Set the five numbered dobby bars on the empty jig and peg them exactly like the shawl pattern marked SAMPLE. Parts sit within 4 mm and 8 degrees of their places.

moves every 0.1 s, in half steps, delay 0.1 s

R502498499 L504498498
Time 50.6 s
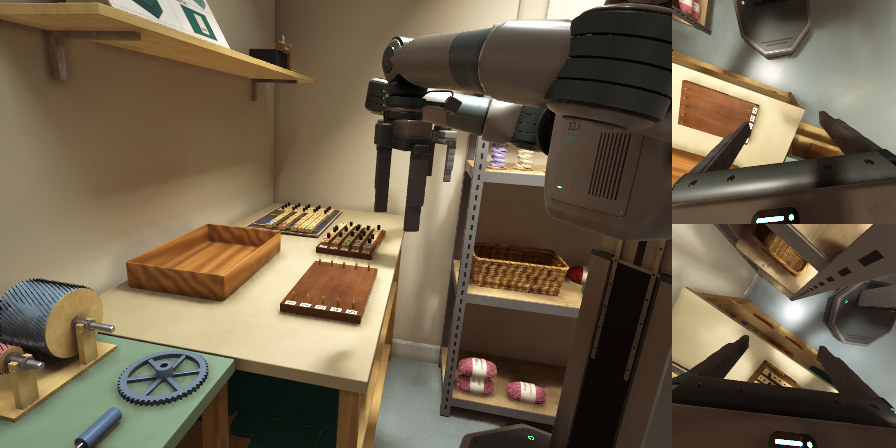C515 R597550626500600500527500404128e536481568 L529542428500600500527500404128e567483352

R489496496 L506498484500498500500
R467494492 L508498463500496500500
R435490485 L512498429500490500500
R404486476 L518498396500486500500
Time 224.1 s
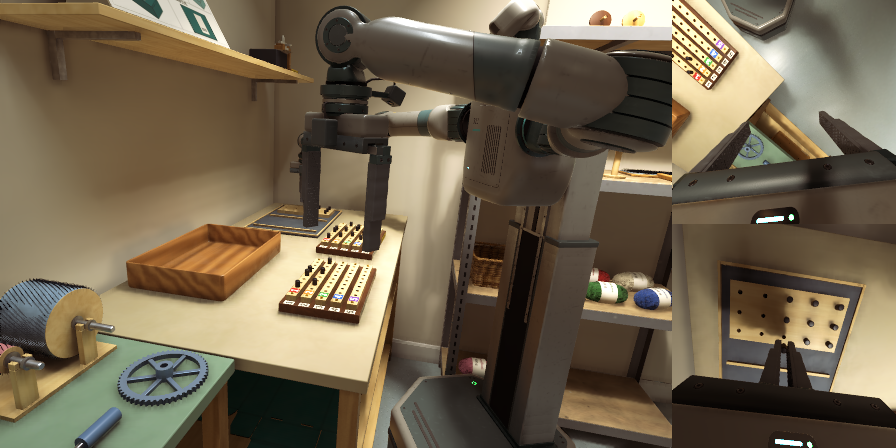C515 R468591693499600500598501478011e551503681 L503541394500600500564500423128e584490371

R521452379499500498500
R524466363e507486505
R524476357e497488499
R525486354e488492495
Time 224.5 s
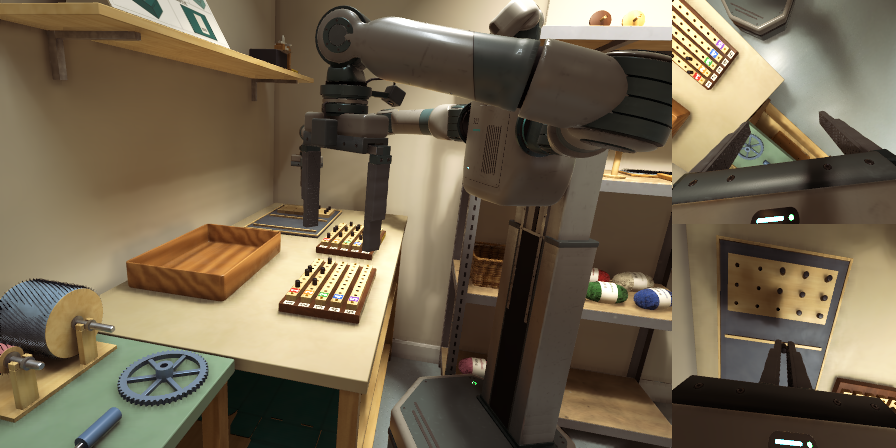C515 R471583676499600501598501478011e555501683 L503541394500600500564500423128e584490371

R525492354e480494490
R525496352
R525498352
R526500354
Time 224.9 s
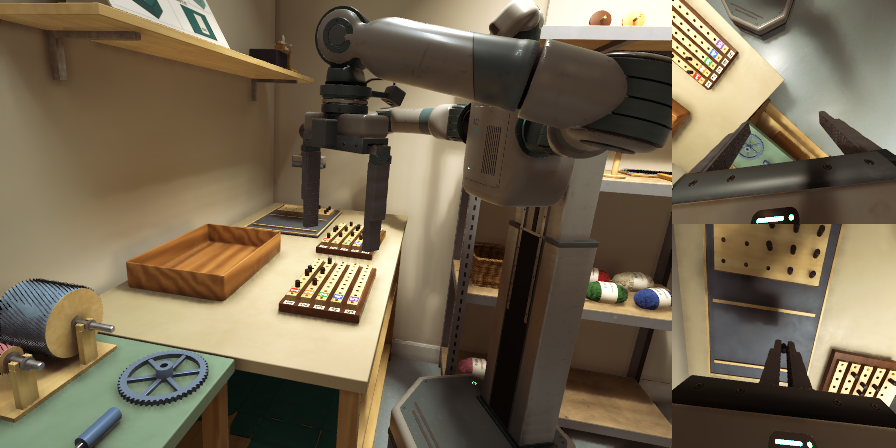C515 R475582653500600501597500478011e554499682 L503541394500600500564500423128e584490371

R525500354
R526498354
R525498354e438500459
R525498354e432498453
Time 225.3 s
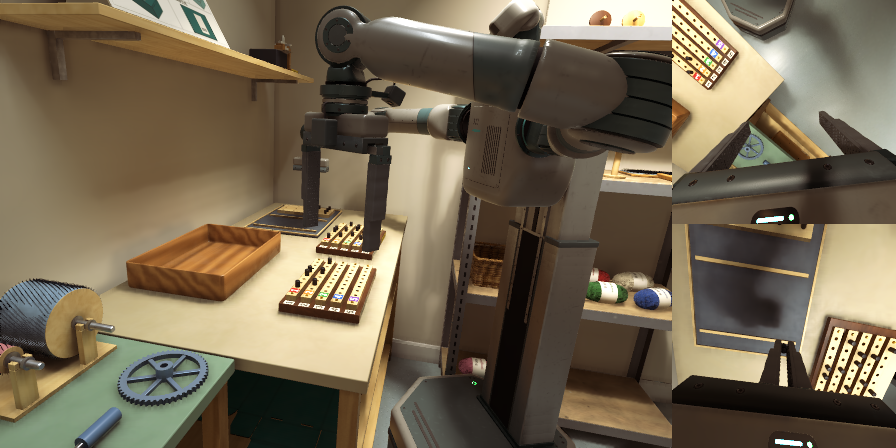C515 R479582630500600501597500478011e547500678 L503541394500600500564500423128e584490371

R525498354e426496445
R525498354
R525498354
R525498354
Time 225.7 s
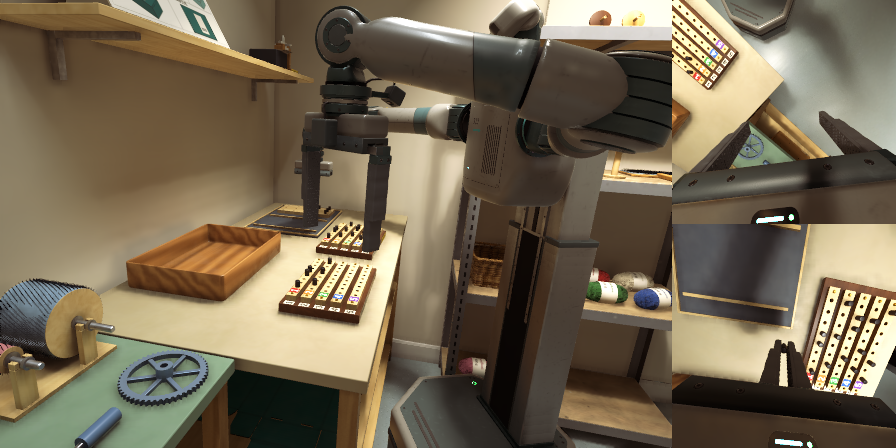C515 R482582607500600501597500478011e536499671 L503541394500600500564500423128e584490371

R525498356
R525498356e418502409
R525498356
R525498354
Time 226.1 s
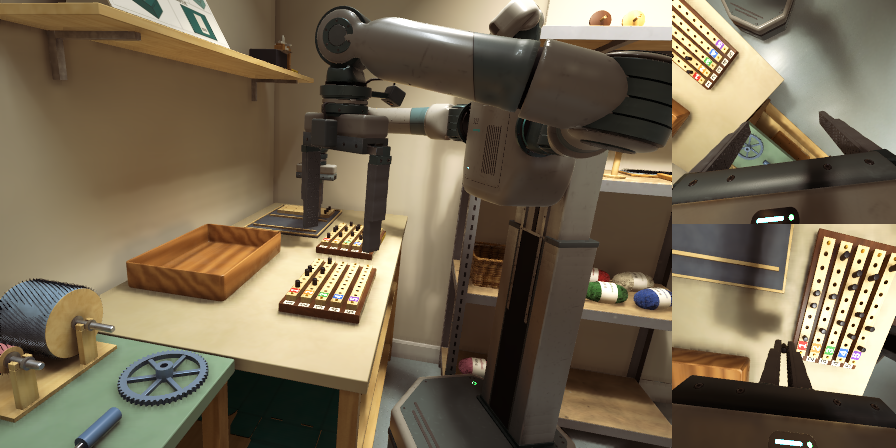C515 R486582583500600501597500478011e524500658 L503541394500600500564500423128e584490371

R525498354
R525498354
R525500356
R524498357e440506373
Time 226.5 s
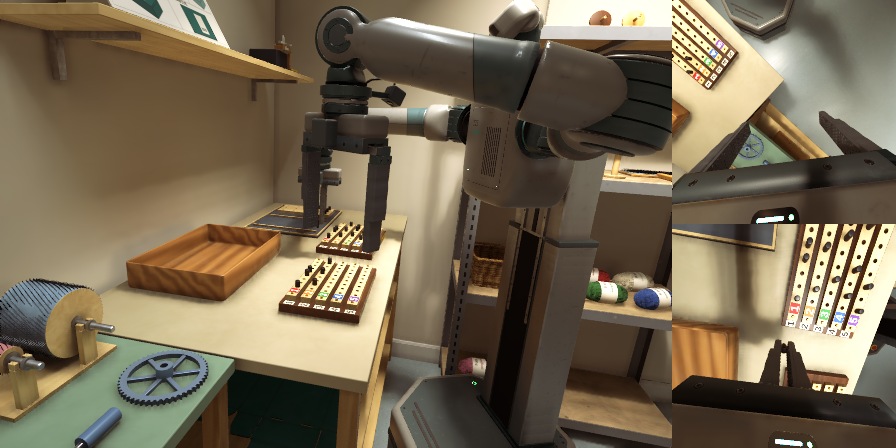C515 R490582560500600501598500478011e512501641 L503541394500600501564500423128e584490371

R524498357e446502366
R525498356
R525500356
R525502356
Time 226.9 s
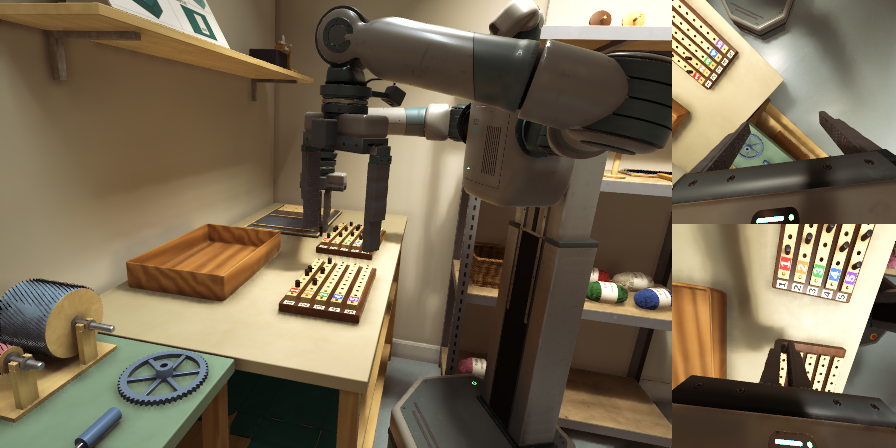C515 R493582537500600501597500478011e503502620 L503541394500600501564500423128e584490371

R524504357
R524512359
R524520362e491522359
R524530366e498522365
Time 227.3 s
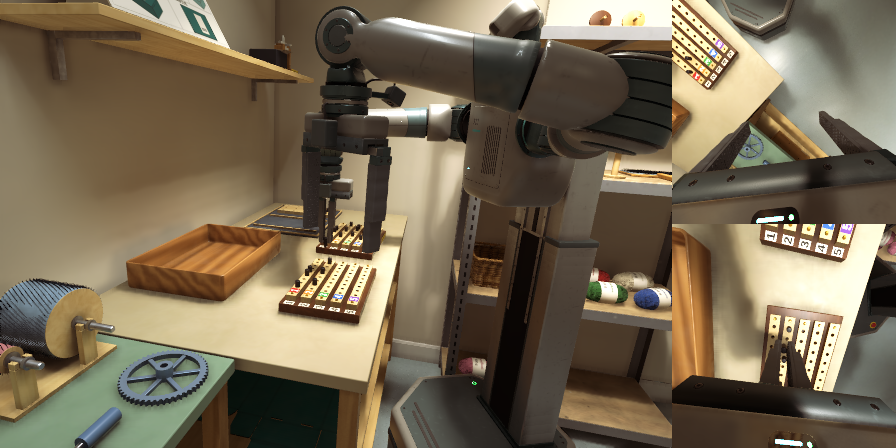C515 R497583514501600501597500478011e498504598 L503541394500600501564500423128e584490371

R522538376
R519536397
R514528424
R509516455
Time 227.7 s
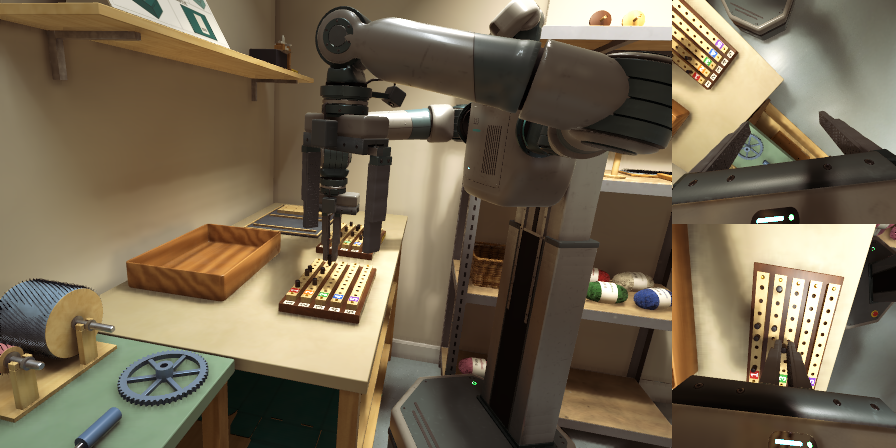C515 R501588494501600501597500478011e499508577 L503541394500600501564500423128e584490371

hold
hold
hold
hold
